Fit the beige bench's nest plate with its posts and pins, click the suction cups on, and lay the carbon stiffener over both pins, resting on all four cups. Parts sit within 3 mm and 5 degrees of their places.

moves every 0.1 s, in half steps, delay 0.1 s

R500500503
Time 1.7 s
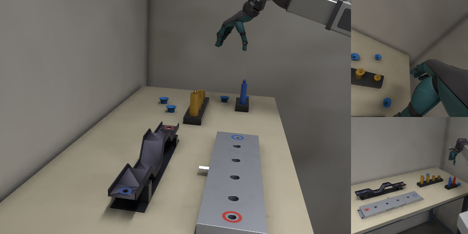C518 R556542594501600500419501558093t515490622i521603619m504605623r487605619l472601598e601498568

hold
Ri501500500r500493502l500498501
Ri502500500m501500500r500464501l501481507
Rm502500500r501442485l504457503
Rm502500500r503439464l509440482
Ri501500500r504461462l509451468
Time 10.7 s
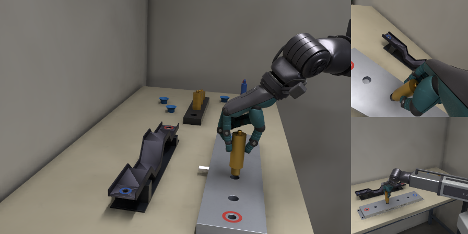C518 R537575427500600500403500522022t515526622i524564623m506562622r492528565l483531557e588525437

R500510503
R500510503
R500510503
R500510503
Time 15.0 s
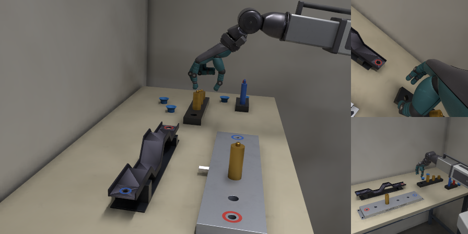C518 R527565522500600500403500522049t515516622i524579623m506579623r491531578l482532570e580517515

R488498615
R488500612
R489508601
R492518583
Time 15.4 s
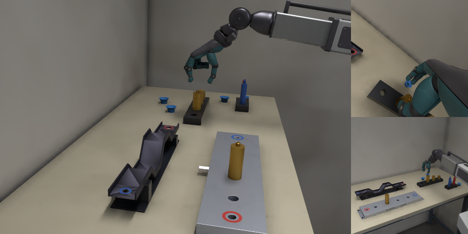C518 R525565546500600500403500522049t515516622i524579623m506579623r491531578l482532570e577516535

R496534549
R499542521
R500530503
hold
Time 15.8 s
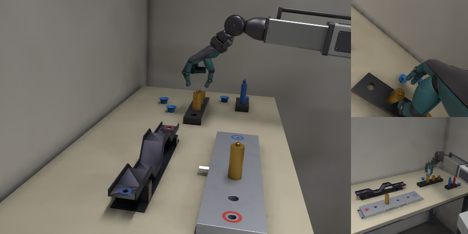C518 R524572554500600500403500522049t515516622i524579623m506579623r491531578l482532570e576522544

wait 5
R501500502
hold
hold
R500504503
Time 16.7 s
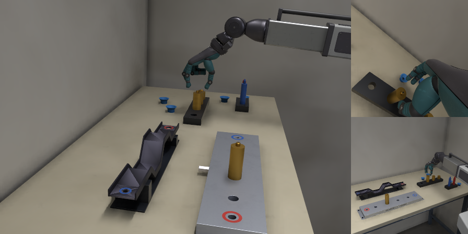C518 R524572554500600500403500523049t515516622i524579623m506579623r491531578l482532570e576523544

R500524503t500503500i500496500m500497500
R500546503t500504500i500495500m500495500
R500554503i500495500
R500550503t500503500i500495500m500495500
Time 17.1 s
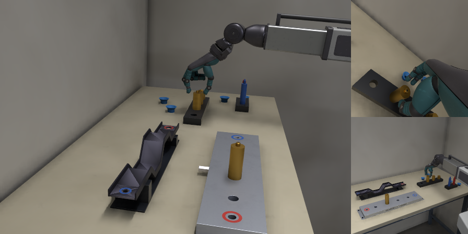C518 R524578554500600500403500522042t515518622i524576623m506576623r491531578l482532570e576527544

R501534502i500495500m500496500
R501520502t500503500i500495500m500496500
Rt500504500i500495500m501496500
Rt500504500i500495500m501496500
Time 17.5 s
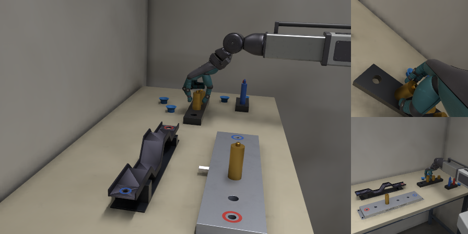C518 R524585554500600500403500523034t515521622i524570623m506571623r491531578l482532570e576534544

Rt500505500i500495500m500496500
Rt500505500i500495500m500495500
Rt501500500i500494499m500495500
Rt500499500i500499500m500495500
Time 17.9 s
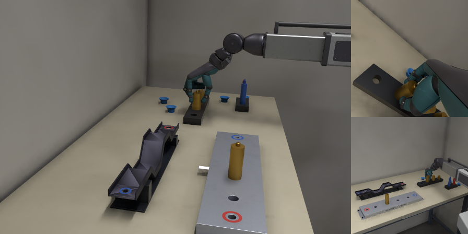C518 R524585554500600500403500523026t515524622i524565623m506565623r491531578l482532570e576534544

Rt500502500i500499500m499500500
Rt501512497i499496499m500498499r500500498l501500499
Rt502520494i498491498m500495497r500499496l502499496
Rt502518495m500493497
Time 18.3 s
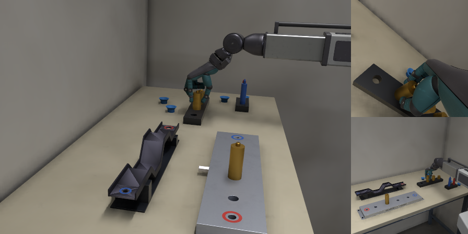C518 R524585554500600500403500523024t515525622i524564623m506564623r491531578l482532570e576534544

R500496503i499490498m499492497r500499496l502499496
R500474503i499489497r500499496l502499496
R502450499r500499496l501499496
R508446478t502517495i498490498r500499496l501499496
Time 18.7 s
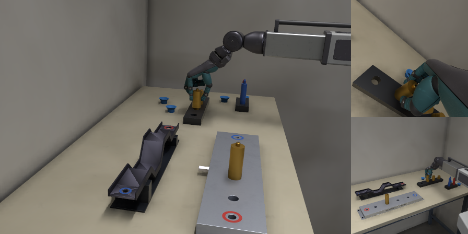C518 R524582554500600500403500523023t515526622i524564623m506563622r492530573l484530564e576532544

R514458453t502519494r500499496l501500497
R521476421t502521493i498488497m500492497r500499496l501500497
R528490401t503522493i498487497m500491497r500499496
R532496390r500499496l500500498
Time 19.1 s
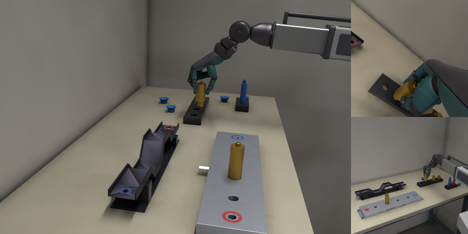C518 R527574542500600500403500523022t514526622i524564623m505563622r492529569l484530559e579525535

R531498388r500500496l500501499
R531498388t503523492l500501499
R531498388
R529498387r500500497
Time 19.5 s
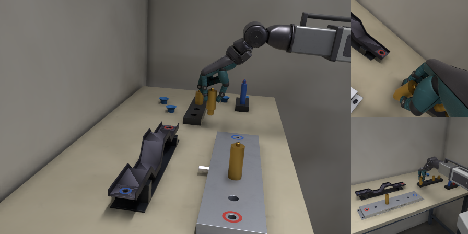C518 R533574521500600501403499523022t514526622i524563623m506562622r492528566l483531557e586525515

R531500388
R531500388
R531498388
R529498389
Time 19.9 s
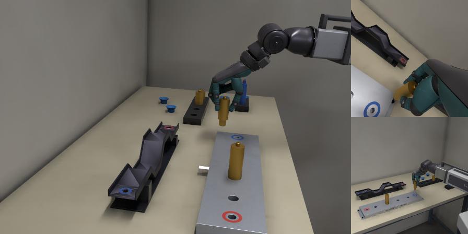C518 R540574494500600501403499523022t514526622i524563623m506562622r492528565l483531557e592525496

R527502393
R523512414
R517518438497498500500
R508514468
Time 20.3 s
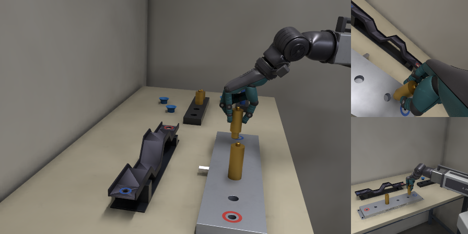C518 R545576473500600501403499523022t514526622i524563623m506562622r492528565l483531557e597526478

hold
R500500503499500498500
hold
hold
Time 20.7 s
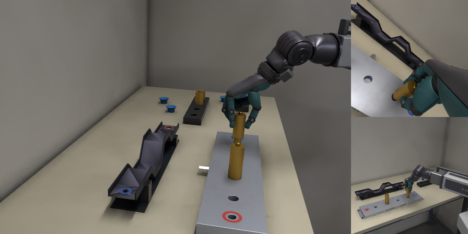C518 R546577471500600500403500522022t514526622i524563623m506562622r492528565l483531557e598527475

hold
R498502504
R498504504
R498508504
R500510503
R500510503
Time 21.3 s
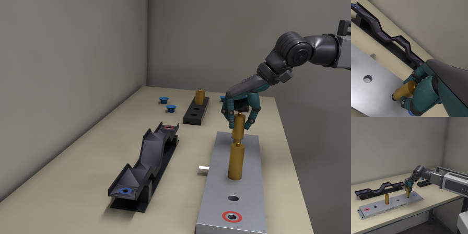C518 R546578471500600500403500522022t514526622i524563623m506562622r492528565l483531557e598528475

R500510503
R500510503
R500510503
R500510503t505523492
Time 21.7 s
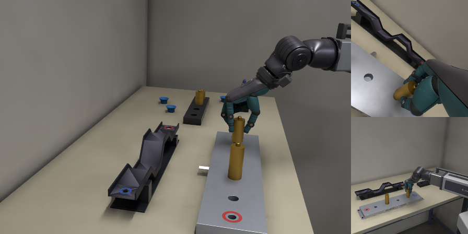C518 R546580471500600500403500522022t514526622i524563623m506562623r492528565l483531557e598530475

R500510503
R500510503
R500510503
R500510503
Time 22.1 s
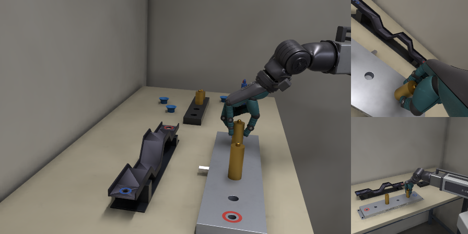C518 R546583471500600500402500522022t515525622i524563623m506562622r492528565l483531557e598532475

R498508501
R498504501
R500498503
hold
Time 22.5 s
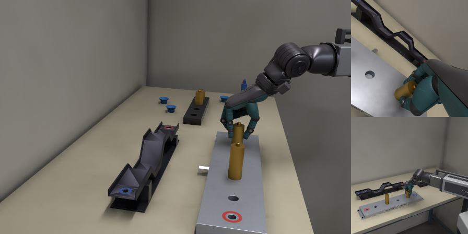C518 R546584471500600500403500522022t515525622i524563623m506562622r492528565l483531557e598533475

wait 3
Rt502523492m500493497
R500500503t502519494i498490498m500495498
R498502501t501507498i499496499m500498499r500500499
Rt501500500i500501500m499500500r500500501l500500499
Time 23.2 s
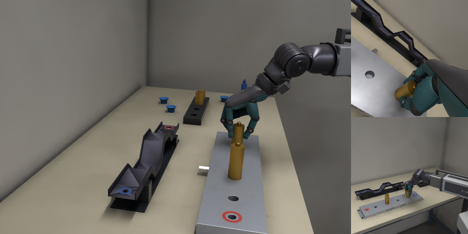C518 R546584471500600500403500522022t515525622i524563623m506562622r492528565l483531557e598533475

R500502503t501500500m500501500r499500500l500500499
Rt501500500i500501500r500500499l500500501
Rt500499500i500501500m500501500r500500499l500500501
R501498502t500498500i500503500m500503500
R501476502t500495500i500511500m500509500r500500503l500500503
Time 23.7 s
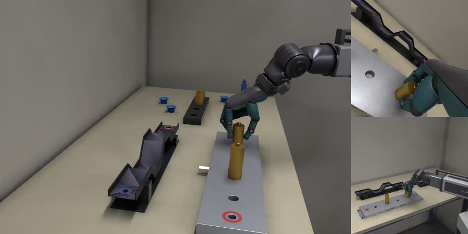C518 R546585471500600500403500522027t515523622i524565623m505564623r492528565l483531557e598533475

R500448503t500493500i500512500m501511500r500501506l500499506
R498434507t500491499i500512499m501512500l500500506
R497434515t500495499m501508500l500501509
R491450543t500498500i500503499r499502505l500502507
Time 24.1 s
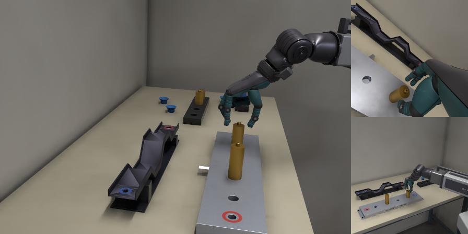C518 R546574472500600500403500522047t515515622i524578624m506576623r492529571l483530562e598526475

R486470575t500501500m500502500r499502505
R481488600r499501503l500501505
R480496609r500501503l500501502
R478498613r500500502l500501502
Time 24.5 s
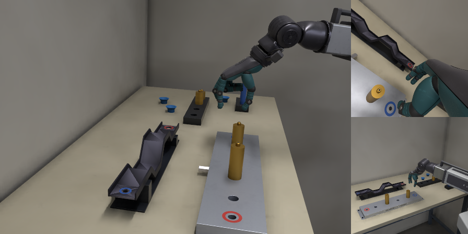C518 R543569487500600500402500522049t515515622i524580623m506579623r491531576l482532569e596520486

R479498614
R479498614
R479498614
R479498614
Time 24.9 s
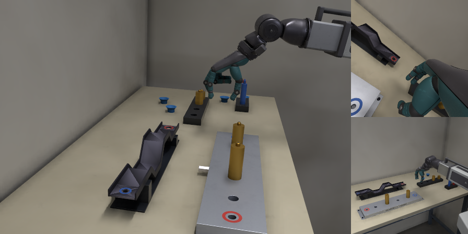C518 R538568510500600499402500522049t515515622i524580623m506579623r491531578l482532570e592520505

R479498614
R478496613
R478496613
R481498613
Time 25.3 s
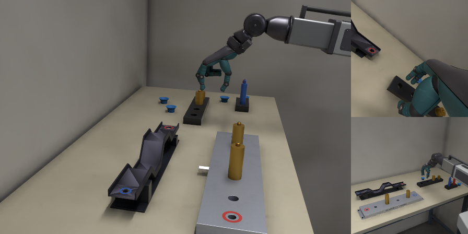C518 R534568531500600499402500522049t515515622i524580623m506579623r491531578l482532570e587519524

R481498613
R479498614
R479500612
R482508599
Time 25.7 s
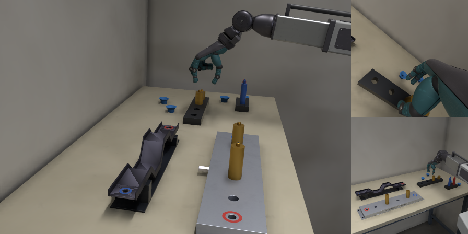C518 R529567557500600499402501522049t515515622i524580623m506579623r491531578l482532570e581519544

R486518581
R492534550
R496544521
R501532504
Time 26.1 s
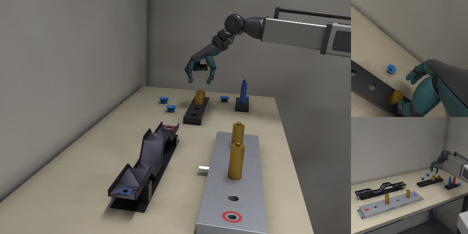C518 R527573571500600499402500522049t515515622i524580623m506579623r491531578l482532570e578522558

hold
R501500502
hold
R498502501t500501500i499498500m500499500
R501520502t500504500i499494500m500495500
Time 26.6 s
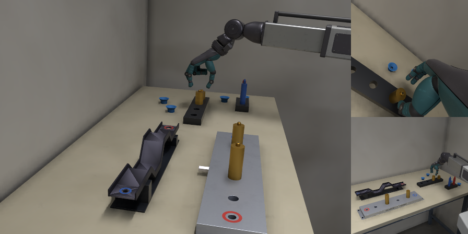C518 R527575571500600500402500522049t515515622i524580623m506579623r491531578l482532570e578526559

R501540502
R501550502i500495500m500495500
R500546503t500502500i500495500m500495500
R501534502i500496500m500495500
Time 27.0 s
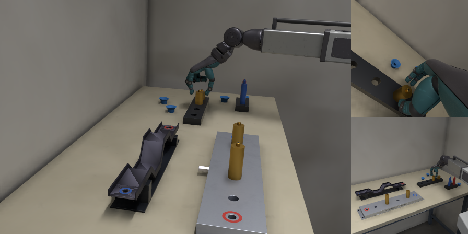C518 R527583571500600500402500522040t515519622i523574623m506574623r491531578l482532570e578531558

R500518503t500503500i500495500m500495500
R501508502t500504500i500495500m500495500
Rt500505500i500495500m500495500
Rt500505500i500495500m500495500
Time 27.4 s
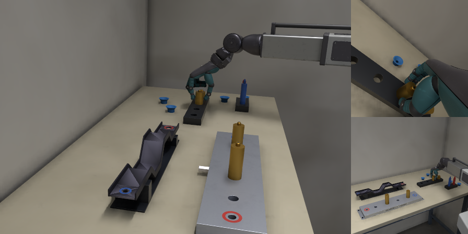C518 R527587571500600500402500522030t515522622i523568623m506567623r491531578l482532570e578536559

Rt500505500i500495500m500495500
Rt499500500i500495499m500495500
Rt500507498i500496499m500497499r500500499
Rt501516495i499494498m500494497r500499496l501499497
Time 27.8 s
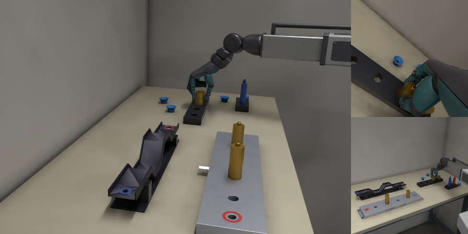C518 R527587571500600500402500522025t515523622i524563623m506563623r491531578l482532570e578536558

Rt502524492i499491498m500492496
Rm499491496r500499496l502499496
Ri498488497m499489495r500499496l502500496
R498496501r500499496l502500496
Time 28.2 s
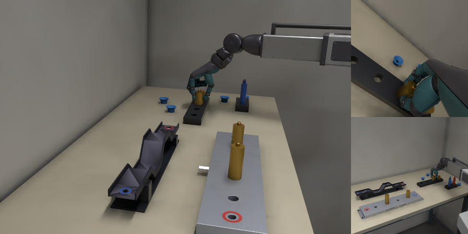C518 R527587571500600500402500522022t515526621i524564623m506564623r492530575l483531566e578536558

R498472501t503520494r500499496l501499496
R500442503t503521493m500490496r500499496l500499496
R501412502
R501396502r500499496l500500497
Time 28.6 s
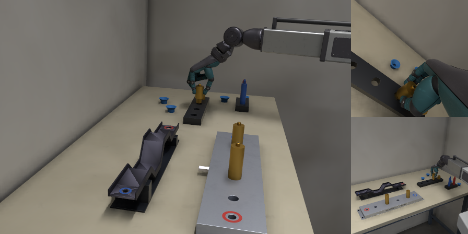C518 R527579571500600500402500522022t515526622i524563623m506563622r492529570l483530561e578531558

R502396496r500499496l501500497
R501410489
R502436455r500500496
R503462421
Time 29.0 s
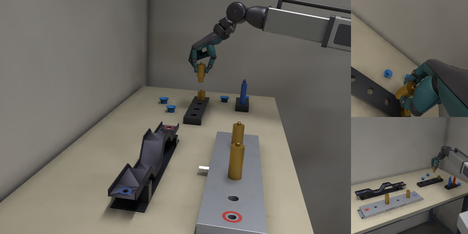C518 R527559569500600500403500522022t515526622i524563623m506563622r492528567l484530557e578514557

R503482395
R505494388
R505500385
R505500385
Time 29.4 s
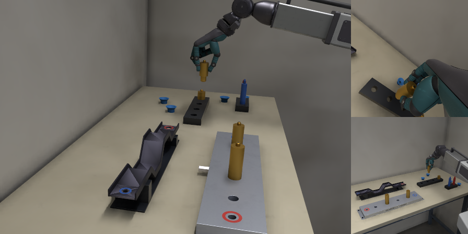C518 R528556547500600500403500522022t515526622i524563623m506563622r492528565l484530557e579510540

R504498384
R504498384
R505500385
R504500387
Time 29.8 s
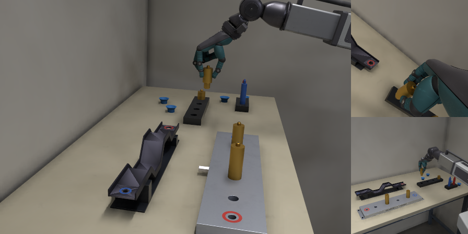C518 R529556522500600500403500522022t515526622i524563623m506563622r492528565l484530557e581510519

R504498387
R502498385
R504500384
R505500385
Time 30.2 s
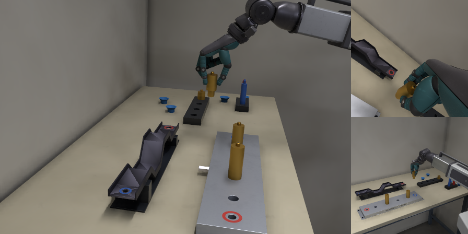C518 R529556498500600501403500522022t515526622i524563623m506563622r492528565l484530557e582510499

R505498385
R504498387
R504498387
R504500387
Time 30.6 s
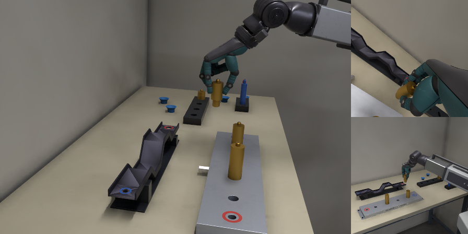C518 R530556473500600501403500522022t515526622i524563623m506563622r492528565l484530557e583510479

R502500385t504521493r500501498
R502498385
R505498385
R504498387
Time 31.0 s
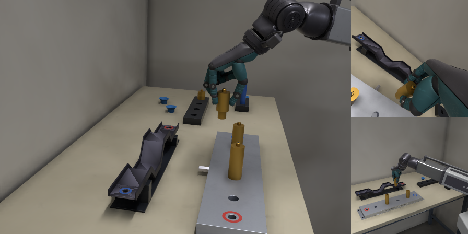C518 R531556449500600501403500523022t516526622i524563623m506563622r492529565l484530556e583510458

R504498387
R504500387
R504500387
R504502387
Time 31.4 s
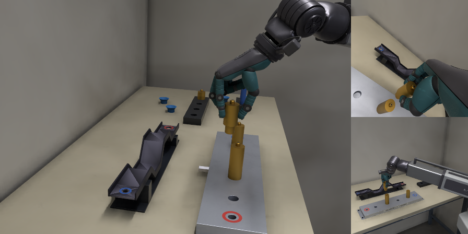C518 R532556424500600501403500522022t516526622i524563623m506563622r492529565l484530556e582509437

R502516403
R502536426
R501564460
R502586486
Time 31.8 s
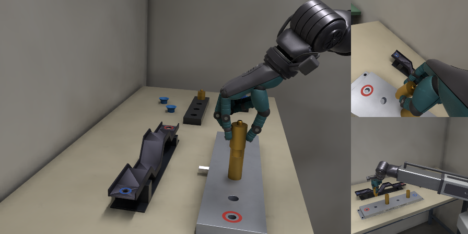C518 R533562405500600501403500522022t516526622i524563623m506563622r492529565l484530556e581512418

R498586501
R500570503
R500542503
hold
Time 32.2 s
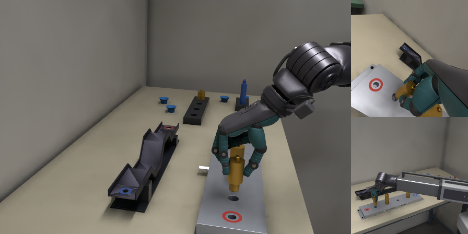C518 R533578404500600501403500522022t516526622i524563623m506563622r492529565l484530556e582527417

Rt501521493m500491497r499500498
hold
hold
hold
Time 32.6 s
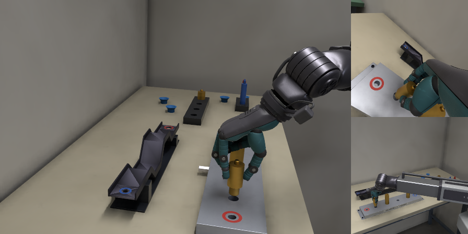C518 R533579404500600500403500522022t516526622i524563623m506563623r492529564l483530556e582529417

hold
R498496504
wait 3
R500500503
R501502502
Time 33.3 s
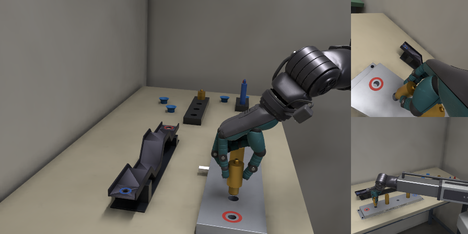C518 R533579405500600500403500522022t515526622i524563623m506563623r492529564l483530556e581528417

R501506502
R501508502
R500508503
R500508503
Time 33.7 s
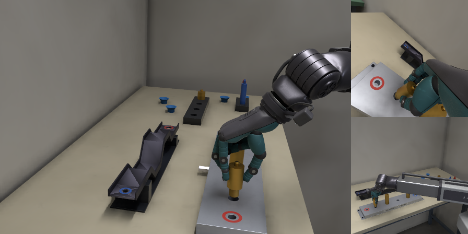C518 R533580404500600500403500522022t515526622i524563623m506563623r492529564l483530556e582530417

R500508503
R500508503
R500508503
R500510503
